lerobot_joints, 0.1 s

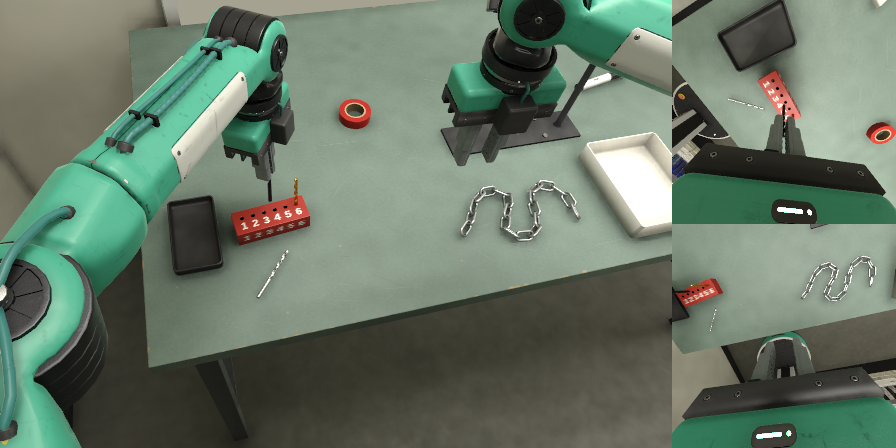R joints 99 30 -87 85 96 -98 58, 653 -147 257, 0 0 -100, -5 -100 0, 26. L joints 93 10 -100 46 101 -85 93, 776 94 136, -4 -4 -100, 84 -54 -1, 5. Torso joints 653. Camera 303 147 715, 52 -19 -83, -25 -97 6
{"right_j1.pos": 98.6, "right_j2.pos": 30.5, "right_j3.pos": -87.1, "right_j4.pos": 85.0, "right_j5.pos": 96.5, "right_j6.pos": -97.8, "right_j7.pos": 57.9, "right_grip.pos": 24, "left_j1.pos": 92.5, "left_j2.pos": 10.3, "left_j3.pos": -99.7, "left_j4.pos": 46.4, "left_j5.pos": 101.4, "left_j6.pos": -85.2, "left_j7.pos": 92.6, "left_grip.pos": 5, "t1.pos": 652.7}

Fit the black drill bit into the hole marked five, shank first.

{"right_j1.pos": 98.7, "right_j2.pos": 30.4, "right_j3.pos": -87.1, "right_j4.pos": 85.0, "right_j5.pos": 96.6, "right_j6.pos": -97.9, "right_j7.pos": 57.8, "right_grip.pos": 24, "left_j1.pos": 93.0, "left_j2.pos": 7.8, "left_j3.pos": -100.9, "left_j4.pos": 44.2, "left_j5.pos": 102.8, "left_j6.pos": -84.9, "left_j7.pos": 92.7, "left_grip.pos": 0, "t1.pos": 650.7}
